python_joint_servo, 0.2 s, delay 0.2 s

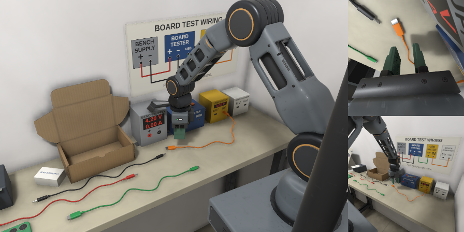R joints -14 37 103 0 39 -49, 509 113 63, 1 0 -100, 89 -45 1, 28. Torso joints 517. Base. Camera -222 485 623, 77 -37 -51, -43 -90 0
arm.servo_j([-0.246, 0.653, 1.797, -0.003, 0.685, -0.856])
arm.gripper.move(0.028)
torso.move(0.517)
base.move(0.000, 0.000, 0.000)

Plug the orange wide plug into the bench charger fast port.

arm.servo_j([-0.286, 0.722, 1.782, 0.002, 0.635, -0.995])
